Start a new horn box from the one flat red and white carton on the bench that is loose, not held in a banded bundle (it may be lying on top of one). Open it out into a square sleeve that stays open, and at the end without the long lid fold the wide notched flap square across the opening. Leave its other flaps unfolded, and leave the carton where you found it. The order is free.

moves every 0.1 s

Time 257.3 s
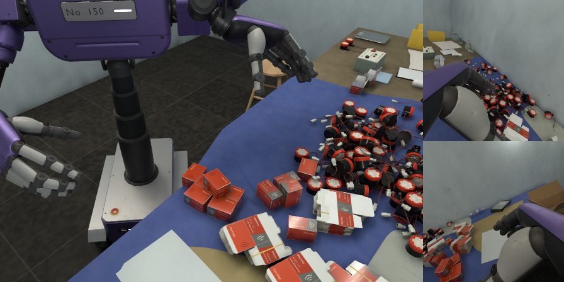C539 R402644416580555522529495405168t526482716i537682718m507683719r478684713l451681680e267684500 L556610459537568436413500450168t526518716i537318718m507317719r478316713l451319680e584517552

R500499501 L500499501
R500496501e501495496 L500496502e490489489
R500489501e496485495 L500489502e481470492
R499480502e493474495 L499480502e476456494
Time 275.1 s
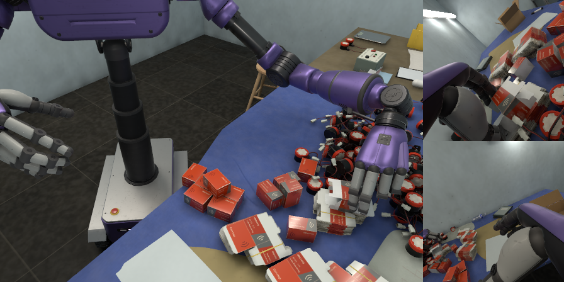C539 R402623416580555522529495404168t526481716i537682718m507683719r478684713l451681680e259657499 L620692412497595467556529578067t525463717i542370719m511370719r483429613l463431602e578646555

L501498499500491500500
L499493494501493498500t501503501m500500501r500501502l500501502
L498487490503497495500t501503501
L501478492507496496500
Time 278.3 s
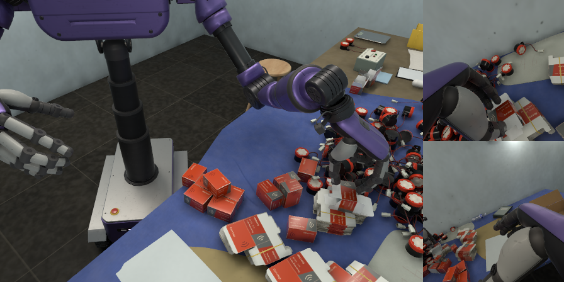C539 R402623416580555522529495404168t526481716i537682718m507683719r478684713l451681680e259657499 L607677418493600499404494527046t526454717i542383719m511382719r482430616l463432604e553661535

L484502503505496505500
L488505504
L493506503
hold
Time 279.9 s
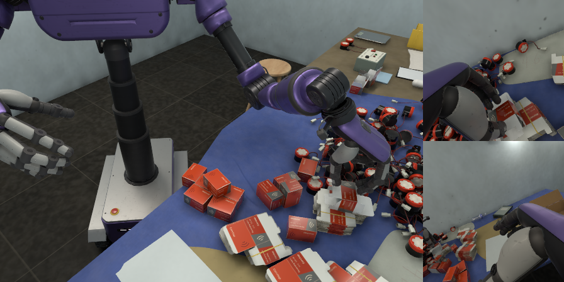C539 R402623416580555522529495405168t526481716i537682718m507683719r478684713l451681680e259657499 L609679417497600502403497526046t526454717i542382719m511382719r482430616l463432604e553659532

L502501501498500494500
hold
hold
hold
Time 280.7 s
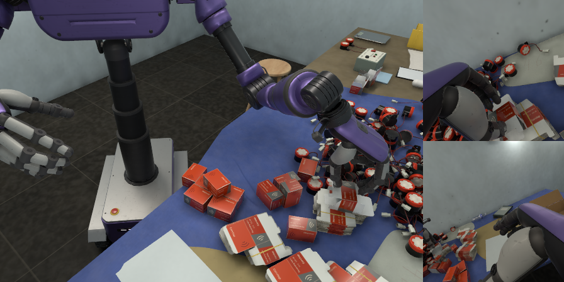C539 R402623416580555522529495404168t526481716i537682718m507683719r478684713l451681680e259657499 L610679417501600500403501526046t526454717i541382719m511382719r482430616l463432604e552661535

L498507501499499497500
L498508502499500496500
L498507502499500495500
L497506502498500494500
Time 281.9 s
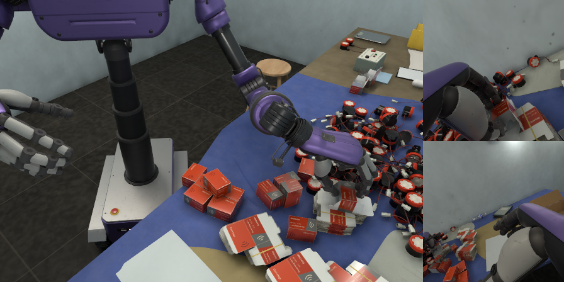C539 R402623416580555522529495405168t526481716i537682718m507683719r478684713l451681680e259657499 L609687418538592491411539524046t526454717i542382719m511382719r482430616l463432604e549670552

hold
L500499501500500501500
hold
Lt500505500i500495500m500495500
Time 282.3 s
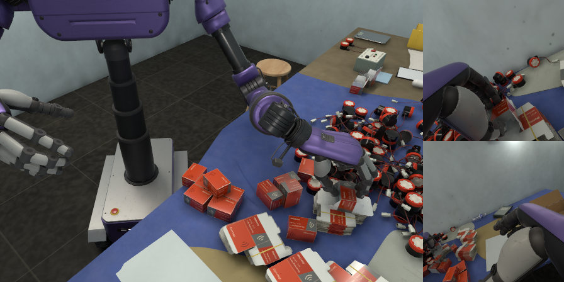C539 R402623416580555522529495404168t526481716i537682718m507683719r478684713l451681680e259657499 L609687418538592491411539524046t526454717i542382719m511382719r482430616l463432604e549671552

Lt500513500i500487500m500487500
Lt501519500i500481500m500481500
Li500486500
Lt500508500
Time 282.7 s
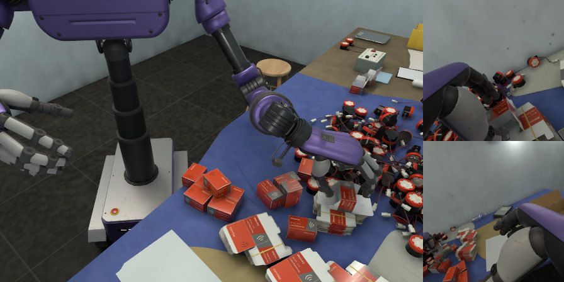C539 R402623416580555522529495405168t526481716i537682718m507683719r478684713l451681680e259657499 L609687418537592491411539524084t526473717i542363719m511363719r482430616l463432604e549671552

hold
hold
hold
hold
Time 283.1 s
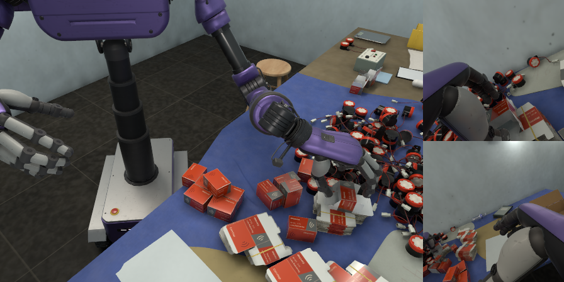C539 R402623416580555522529495404168t526481716i537682718m507683719r478684713l451681680e259657499 L609687418537592491411539524086t526474717i542363719m511362719r482430616l463432604e549671552

L500498501
L500495501
L499490501
L499485502
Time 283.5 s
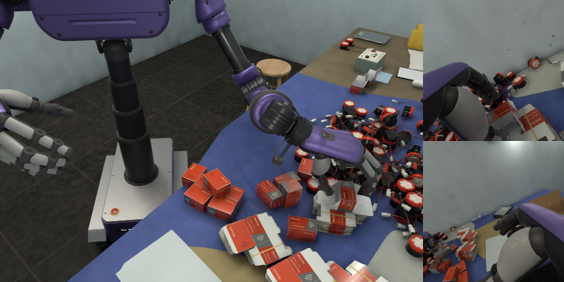C539 R402623416580555522529495405168t526481716i537682718m507683719r478684713l451681680e259657499 L608684418538592490411539524086t526474717i542363719m511362719r482430616l463432604e549670552

L498477502
L496470502
L490463503e502491478
L484462505e502490477
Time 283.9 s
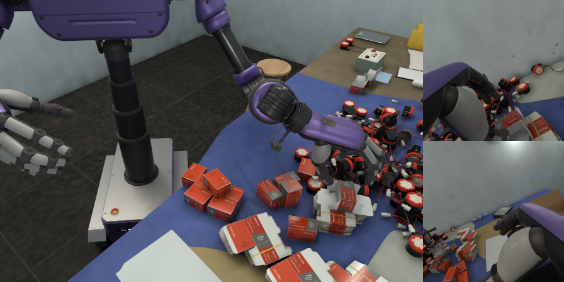C539 R402623416580555522529495405168t526481716i537682718m507683719r478684713l451681680e259657499 L605671419538592490411539524086t526474717i542362719m511362719r482430616l463432604e550668548

L478463506
L474467507
L473474507
L475480506
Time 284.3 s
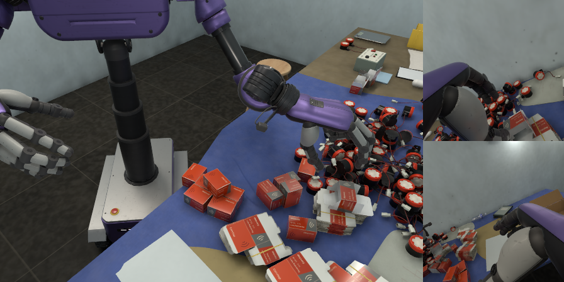C539 R402623416580555522529495405168t526481716i537682718m507683719r478684713l451681680e259657499 L594657421538592489411540523086t526474717i542362719m511362719r482430616l463432604e549667544

L485489504
L495497502
hold
hold
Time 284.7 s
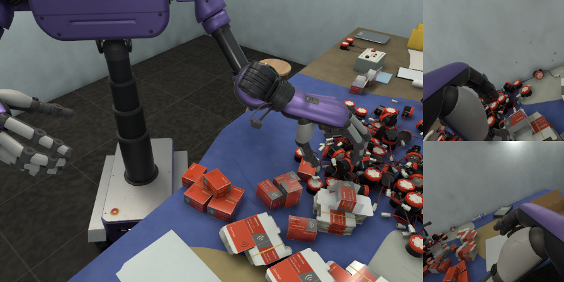C539 R402623416580555522529495404168t526481716i537682718m507683719r478684713l451681680e259657499 L592656422538592490411539523086t526474717i542362719m511362719r482430616l463432604e548667541

hold
hold
L500499502
hold
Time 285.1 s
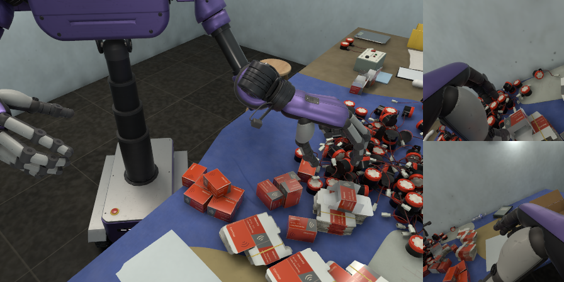C539 R402623416580555522529495404168t526481716i537682718m507683719r478684713l451681680e259657499 L592656422537592491411539524086t526474717i542362719m511362719r482430616l463432604e548667541

hold
hold
hold
hold
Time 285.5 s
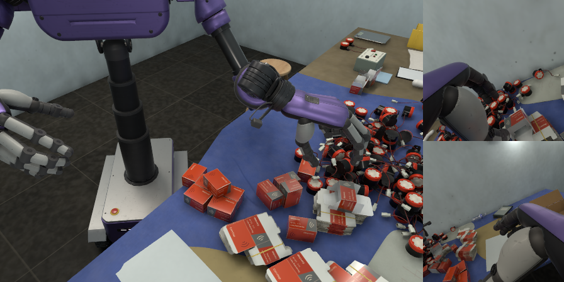C539 R402623416580555522529495404168t526481716i537682718m507683719r478684713l451681680e259657499 L592656422537592491411539524086t526474717i542362719m511362719r482430616l463432604e548667541

hold
hold
hold
hold
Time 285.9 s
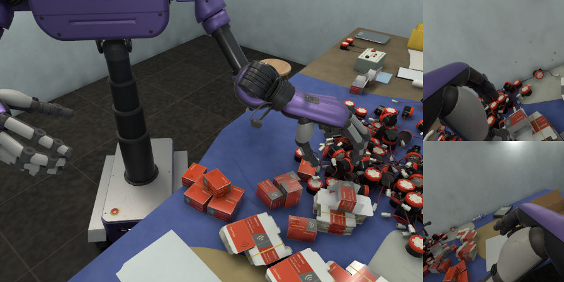C539 R402623416580555522529495405168t526481716i537682718m507683719r478684713l451681680e259657499 L592656422537592491411539524086t526474717i542362719m511362719r482430616l463432604e548667541

done
